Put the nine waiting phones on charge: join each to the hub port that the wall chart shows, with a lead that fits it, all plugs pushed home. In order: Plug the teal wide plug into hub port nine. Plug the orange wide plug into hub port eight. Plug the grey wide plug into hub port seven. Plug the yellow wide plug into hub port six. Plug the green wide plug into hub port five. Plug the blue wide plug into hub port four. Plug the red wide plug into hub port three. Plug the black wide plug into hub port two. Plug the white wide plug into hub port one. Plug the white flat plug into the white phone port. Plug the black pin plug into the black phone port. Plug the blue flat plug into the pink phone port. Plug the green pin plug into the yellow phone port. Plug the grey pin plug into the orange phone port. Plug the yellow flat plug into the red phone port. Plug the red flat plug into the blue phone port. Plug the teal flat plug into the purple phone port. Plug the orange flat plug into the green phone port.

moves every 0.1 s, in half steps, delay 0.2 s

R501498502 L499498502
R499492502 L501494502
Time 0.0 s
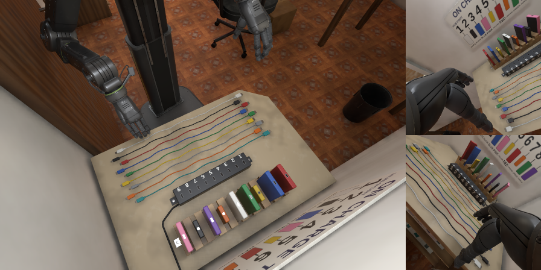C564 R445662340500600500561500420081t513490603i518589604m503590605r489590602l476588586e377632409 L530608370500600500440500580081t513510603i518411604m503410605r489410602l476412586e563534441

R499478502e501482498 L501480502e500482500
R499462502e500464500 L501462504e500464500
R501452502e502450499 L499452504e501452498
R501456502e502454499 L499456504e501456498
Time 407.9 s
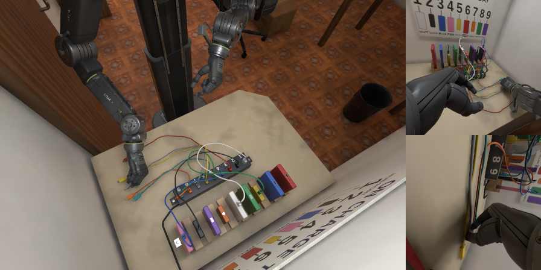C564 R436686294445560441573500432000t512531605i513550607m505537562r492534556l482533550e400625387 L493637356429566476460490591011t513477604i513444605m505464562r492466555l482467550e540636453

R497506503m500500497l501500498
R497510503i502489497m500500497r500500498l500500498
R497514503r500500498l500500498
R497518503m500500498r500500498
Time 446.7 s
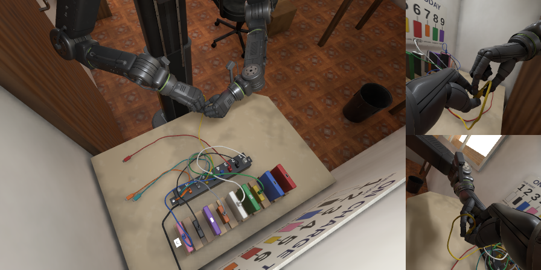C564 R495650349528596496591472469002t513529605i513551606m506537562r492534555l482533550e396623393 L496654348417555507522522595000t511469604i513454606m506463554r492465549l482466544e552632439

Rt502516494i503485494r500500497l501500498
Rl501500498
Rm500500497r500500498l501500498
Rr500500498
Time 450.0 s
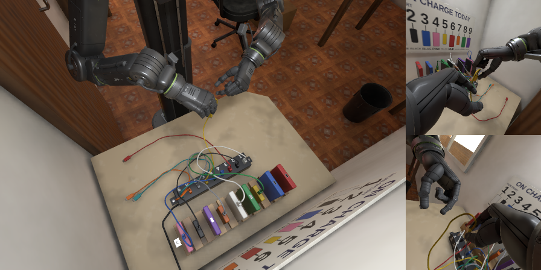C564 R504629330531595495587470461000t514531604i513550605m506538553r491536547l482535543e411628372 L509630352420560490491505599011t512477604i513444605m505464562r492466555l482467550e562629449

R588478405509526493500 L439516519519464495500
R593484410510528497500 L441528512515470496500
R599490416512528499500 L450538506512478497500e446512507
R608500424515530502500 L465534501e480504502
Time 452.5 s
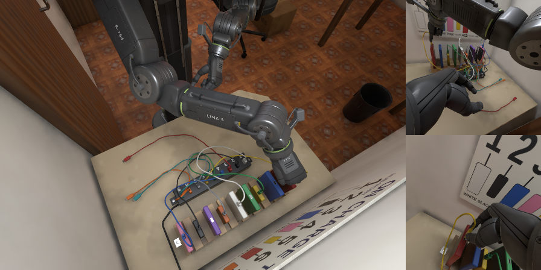C564 R555638288525596511543499410000t512531604i513550605m506538553r491536547l482535543e467607339 L493637356429566476460490591011t512477604i513444605m505464562r492466555l482467550e541636453

hold
R499502502499500498500 L499498502
R499504502
hold
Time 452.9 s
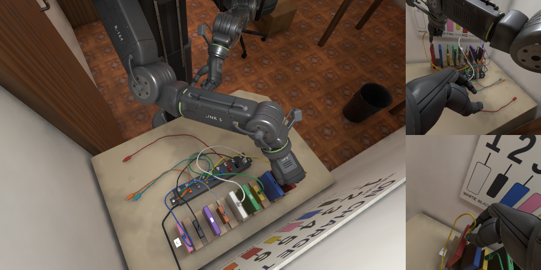C564 R555639288527596509543496410000t512531604i513550605m506538553r491536547l482535543e466608340 L493637356429566476460490591011t512477604i513444605m505464562r492466555l482467550e541636453

R499504502
hold
hold
hold
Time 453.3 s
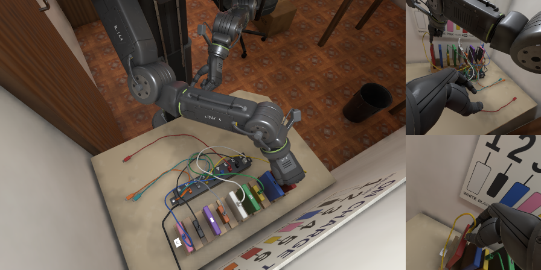C564 R555639288528596509543496410000t512531604i513550605m506538553r491536547l482535543e466609340 L493637356429566476460490591011t512477604i513444605m505464562r492466555l482467550e541636453

R499504504t503522490i504478489
Rt504524489i505477488
R501506504
R501506504
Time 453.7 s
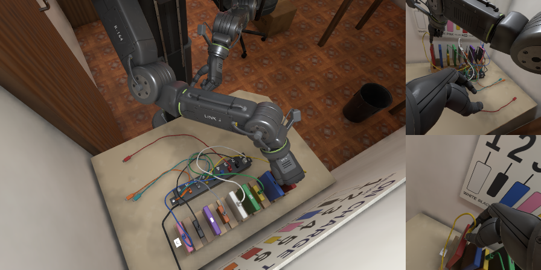C564 R555639288528596509543496410000t512531604i514549605m506538553r491536547l482535543e466609340 L493637356429566476460490591011t512477604i513444605m505464562r492466555l482467550e541636453

R499508504
R499508504
R499508502
hold
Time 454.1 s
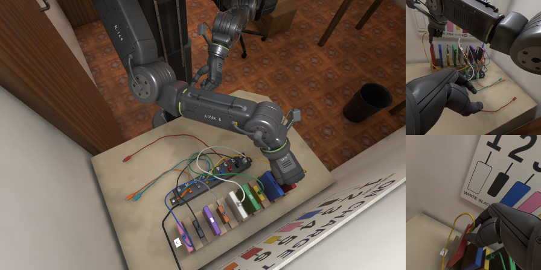C564 R555639288528596509543495410000t513531604i513549604m506538553r491536547l482535543e466609340 L493637356429566476460490591011t512477604i513444605m505464562r492466555l482467550e541636453

hold
R499508502500498500500t504530484i506473485
R499510502t504532483i506472484
R498512501501496502500t504532482i506471483
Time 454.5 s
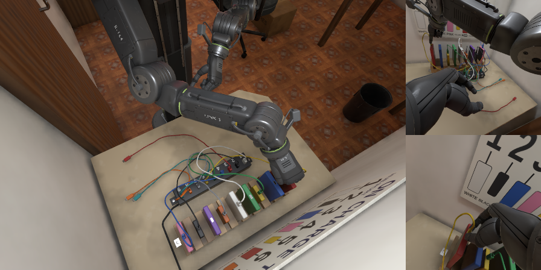C564 R555640288528596509543495410000t513530604i513549604m506538553r491536547l482535543e466609341 L493637356429566476460490591011t512477604i513444605m505464562r492466555l482467550e541636453

R500512500
R500514500501496502500
hold
R500514500
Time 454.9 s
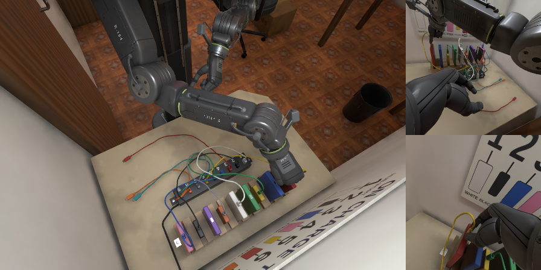C564 R555640288528596509544495411000t514531604i514549604m506538553r491536547l482535543e466609340 L493637356429566476460490591011t512477604i513444605m505464562r492466555l482467550e541636453

hold
R500514500 L500500500
hold
hold
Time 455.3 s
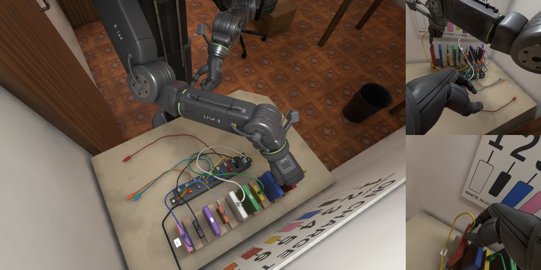C564 R555640288528596509545495411000t514531604i514549604m506538553r491536547l482535543e466608340 L493637356429566476460490591011t512477604i513444605m505464562r492466555l482467550e541636453

R500514500
R500516500
R500518500
hold
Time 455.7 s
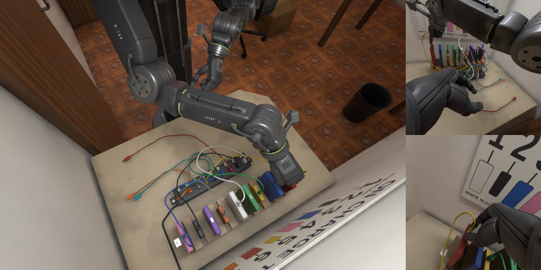C564 R555640288528596509545495411000t514531604i514549604m506538553r491536547l482535543e466608340 L493637356429566476460490591011t512477604i513444605m505464562r492466555l482467550e541636453

hold
hold
R498518501t503532481i506470482
Rt503533481i506469481
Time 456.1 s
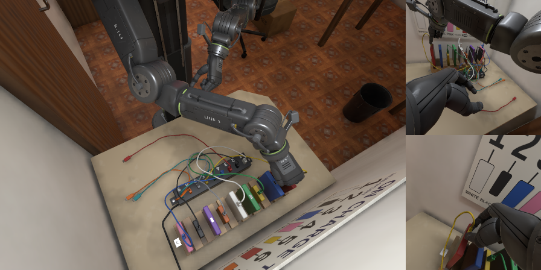C564 R556641288528596509545495411000t514531604i514549604m506538553r491536547l482535543e467608340 L493637356429566476460490591011t512477604i513444605m505464562r492466555l482467550e541636453

R496518499501498502500
hold
hold
R498512501
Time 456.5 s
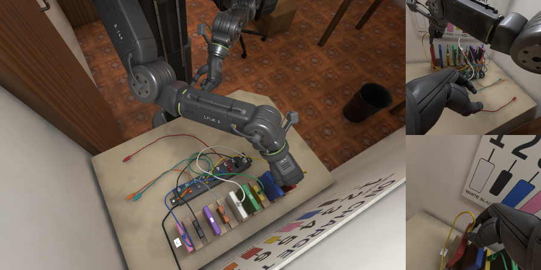C564 R555642288528596509546495411000t514531604i514549604m506538553r491536547l482535543e466608340 L493637356429566476460490591011t512477604i513444605m505464562r492466555l482467550e541636453

hold
hold
R499506502t502528486i505474486
R499500502t501520492i503482492
R499498502t500507498i501493498
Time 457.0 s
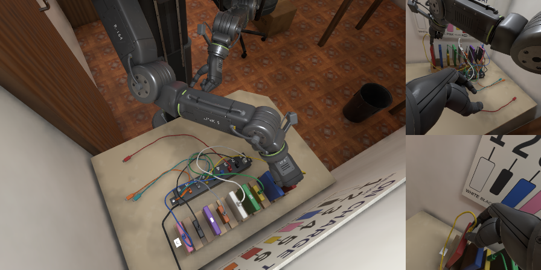C564 R555642288528596509546495411000t514531604i514549604m506538553r491536547l482535543e466609340 L493637356429566476460490591011t512477604i513444605m505464562r492466555l482467550e541636453

Rt500499500i501500500
Ri500501500
Rt500499500i500502500
R499500502t500499500i500502500
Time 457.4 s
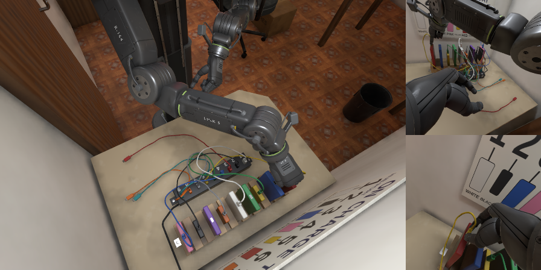C564 R555641288527596510546496411003t514529604i514550605m506538553r491536547l482535543e466609340 L493637356429566476460490591011t512477604i513444605m505464562r492466555l482467550e541636453

Rt500497500i500503500
hold
Rt500496500m500499502r500500501l500500501
Rm500499505r500499503l500499503
Rt499498500i499501500m500499506r500498504
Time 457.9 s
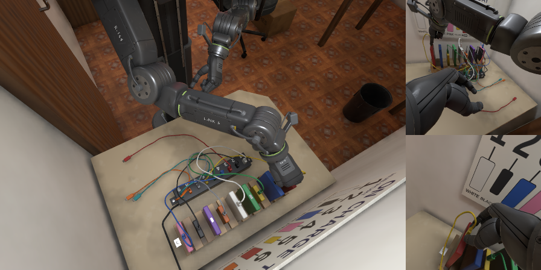C564 R555642288527596510546496411007t514526604i514554605m506538553r491536547l482535543e466609340 L493637356429566476460490591011t512477604i513444605m505464562r492466555l482467550e541636453

R496492501t499499500m500500505r500500504l501499504
R491484498m500500504r500500502l500500503
R484472494m500500502r500500502
R478464489499500498500t500501500i500499500m499500502r500499504l500499503
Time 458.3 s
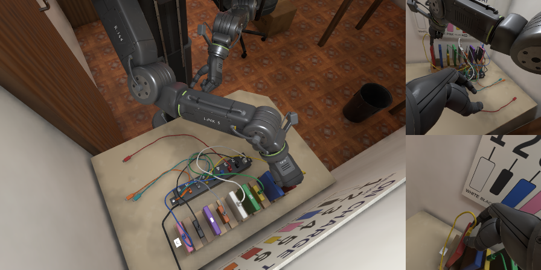C564 R555641288527596510546496411009t513524604i513555605m506536559r492534551l482534546e466609340 L493637356429566476460490591011t512477604i513444605m505464562r492466555l482467550e541636453

R482460486489498489500t500504499i500498500r500499503l501499502
R488460487478498479500t500501500i500500501r500500502
R493462490467498472500t500503500i500498500
R492464492462498469500t500507498i501493498m500500499r500500499l500500499
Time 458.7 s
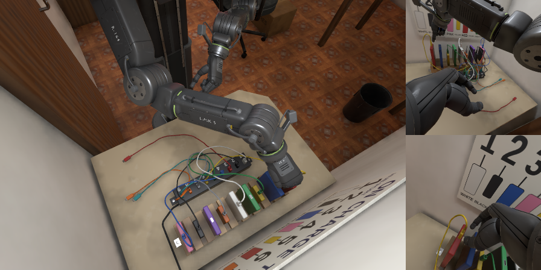C564 R552636286529595508546494412008t513525604i513555605m505536561r492534555l482533550e463608339 L493637356429566476460490591011t512477604i513444605m505464562r492466555l482467550e541636453

R485464498460498470500t500499500i500499500m500500501r500500501l500500501
R478466502459498472500r500500501l500500501
R467468507458500474500i499504501
R454470513456504477500
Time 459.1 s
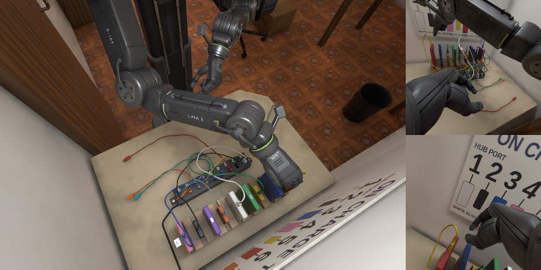C564 R552630283544589490544469416002t513529603i513551604m505536561r492534555l482533550e456614341 L493637356429566477460490591011t512477604i513444605m505464562r492466555l482467550e541636453

R434472523455508479500
R416476534454510486500
R397482547456514492500e417552581
R383486556460518499500
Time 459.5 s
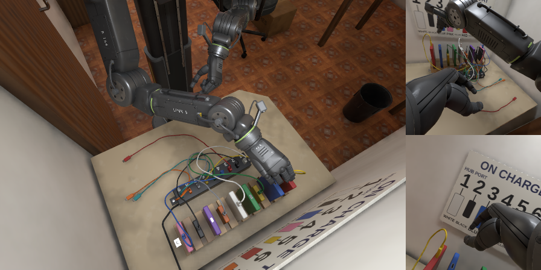C564 R545624284555578468537444426008t513525604i513554605m505536563r492534556l482533551e446621348 L493637356429566477460490591011t512477604i513444605m505464562r492466555l482467550e541636453

R376492562466522505500
R375498564472524510500l500500499
R375504564477524513500
R375508564480524516500e418510606 L502498499t500501500i499499500
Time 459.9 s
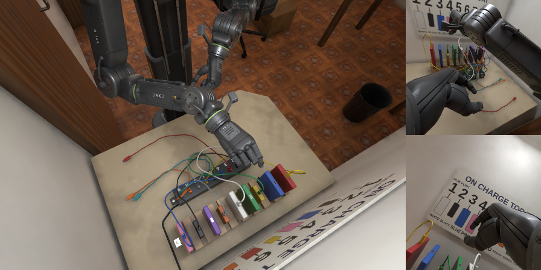C564 R526621292552566447530427439008t513525604i513554605m505536563r492534556l482533551e432629362 L493637356429566477460490591011t512477604i513444605m505464562r492466555l482467550e541635453

R374514562483524519500e417500604 L510492493506510507500
R375520560483524521500e419490606 L520482482513520515500i500499500
R376528555486524525500e421480605 L532474472517530522500
R377536551489522526500e423470605 L540466466516534527500
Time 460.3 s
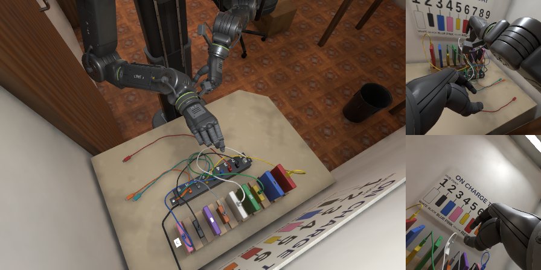C564 R505622302539563433529422444008t513525604i513554605m505536563r492534556l482533550e417632380 L493637356428566478461489592012t512478604i512444605m505463562r492466555l482467550e542635452

R378544547492522529500e426462600 L544468465513538525500
R377550545497520532500e433456594 L542472465507540525500
R380560538500518535500e440452581 L538488473497540519500
R383568533503518539500e444450568 L535504478486540516500
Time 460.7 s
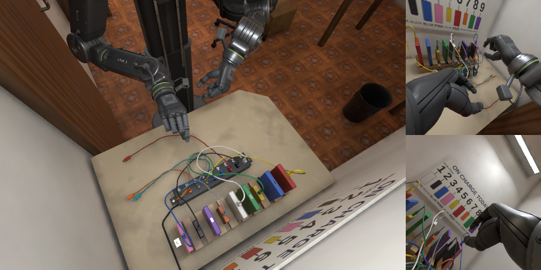C564 R484627311521562425533423445008t513525604i513554605m505536563r492534556l482533550e404627397 L498632351417556498481476595012t512478604i513443605m505463562r492466555l482467550e553632440

R389580525506516542500 L529522486477536513500
R395588519510514545500 L525538491471534508500
R403594510515512546500 L517554495468530505500
R410596506517512545500 L514566498468526503500
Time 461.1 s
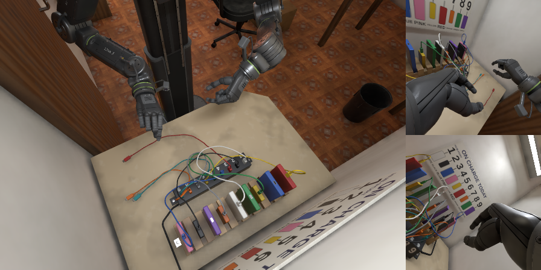C564 R464638316500565424543431441008t513525604i513554605m505536563r492534556l482533550e394619409 L504632347414548516507480598012t512478604i513443605m505463562r492466555l482467550e559628433

R420594504519510545500e477484486 L510566499473520501500
R426594502521510544500 L506558500479512500500
R432590502523508544500 L502538501
R438588503524508543500
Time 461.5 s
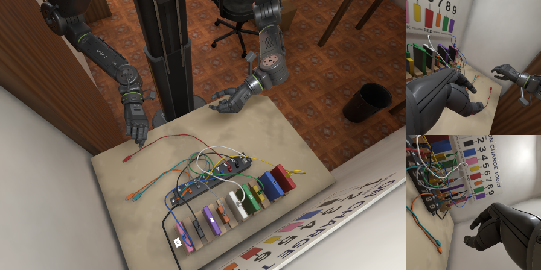C564 R447654317478569431554450433008t513525604i513554605m505536563r492534556l482533550e389615411 L507642346415549521523498597012t512478604i513443605m505463562r492466555l482467550e558628433

R449584504524506543500
R457578502526504542500
R469570500527502538500
R482558501528502534500
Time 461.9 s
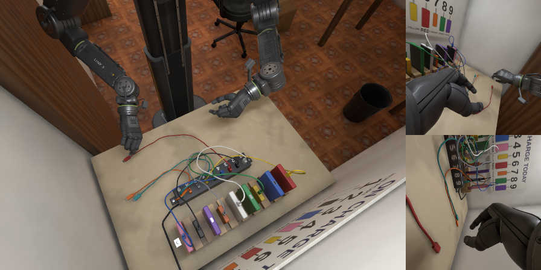C564 R436670318458569441561474425008t513525604i513554605m505536563r492534556l482533550e388615406 L507647346416550521525503597012t512478604i513443605m505463562r492466555l482467550e557629433

R492538502520502521500e506510463 L501500502500502500500
R497518503511500511500
hold
L499498504
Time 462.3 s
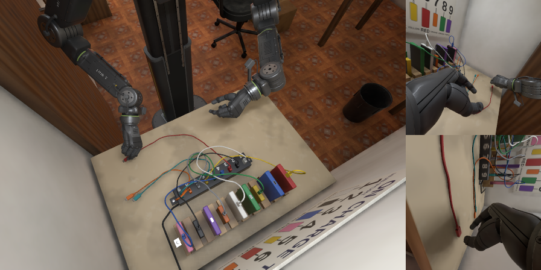C564 R431680318443567452563498422008t513525604i513554605m505536563r492534556l482533550e389617400 L507647346416550521526502597012t512478604i513443605m505463562r492466555l482467550e557629433

hold
hold
hold
hold
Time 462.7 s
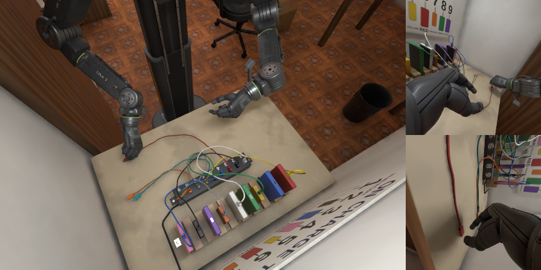C564 R431681318442567453563501423008t513525604i513554605m505536563r492534556l482533550e389617398 L507647346416550522526502596012t512478604i513443605m505463562r492466555l482467550e557629433

R502498501
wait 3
R501510502
R503522503498502501500
R503528503
R503526503
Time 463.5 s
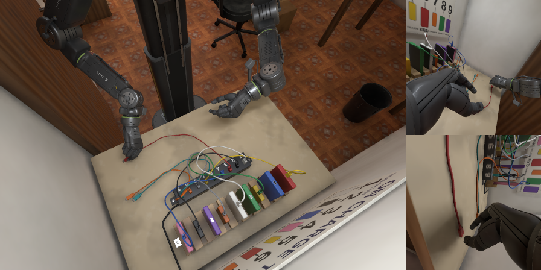C564 R431681318442567453563501423008t513525604i513554605m505536563r492534556l482533550e389617398 L507647346416550522526502596012t512478604i513443605m505463562r492466555l482467550e557629433

R501522504
R501520504
R499522504
R499526504t501502500i500498500
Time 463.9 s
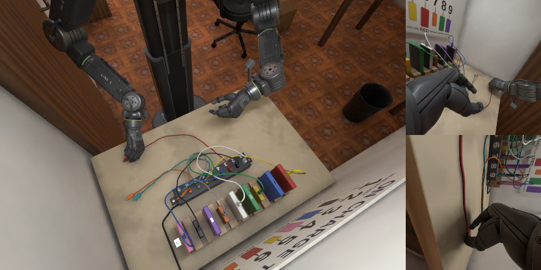C564 R432686318442566453563500422008t512525604i513554605m505536563r492534556l482533550e392619399 L507647346416550522526503596012t512478604i513443605m505463562r492466555l482467550e557629433

R499526502t501504500i501495500
Ri501495500
Rt502504500i501494500
Rt502504500i501494500
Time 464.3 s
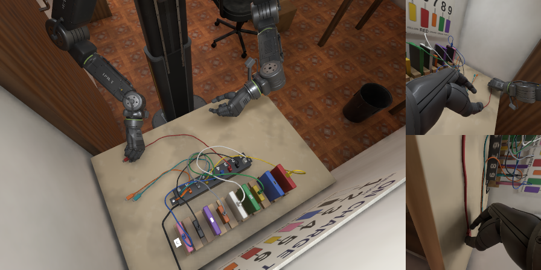C564 R432686318442565452562498422007t511526604i512555605m505536563r492534556l482533550e393620399 L507647347416550521526503596012t512478604i513443605m505463562r492466555l482467550e557628432

Rt501504500i501493499
R497528503t501504500i501492499
Rt501505500i501491499
Rt502504499i502492498
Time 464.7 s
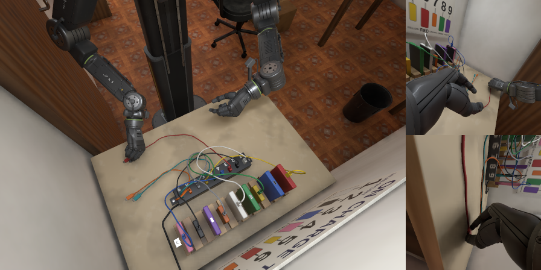C564 R432686318442565451562497422003t511529604i512552606m505536563r492534556l482533550e393620399 L507647347416550521526503596012t512478604i513443605m505463562r492466555l482467550e557629433

Rt503511496i503485494m500500498r500500498l500500499
Rt503518492i504478490m500500497l501500498
Rt503519491i505476489r500500497
Rt503518492i505475489m500500497l501501498
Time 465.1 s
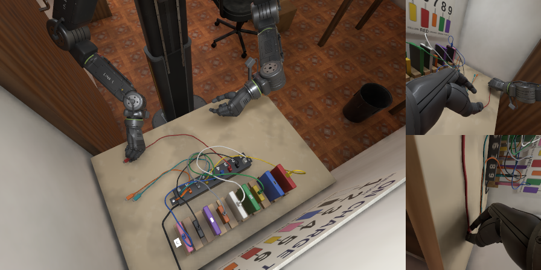C564 R432686318442565451562497422001t511531604i513552607m505536562r492534555l482533550e393621399 L507647347416550521526503596012t512478604i513443605m505463562r492466555l482467550e557629433

Rr500500498l501500498
R495526505m500500497r500500498l500500498
R495516505r500500498l500500498
R497506505
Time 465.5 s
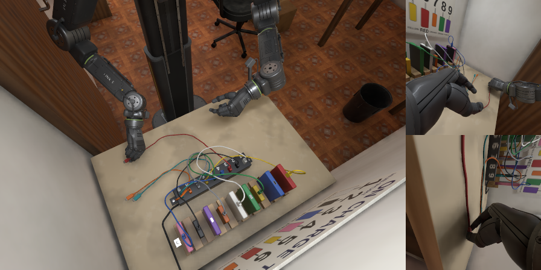C564 R432686318442565451563497422000t512533603i513552606m505537559r492534552l483533547e393620399 L507647347416550521526503596012t512478604i513443605m505463562r492466555l482467550e557629433

R497500503m500500497r500500498l500500498
R497492503
R497478505
R497468505i505476490m500500498r500501498l500501499
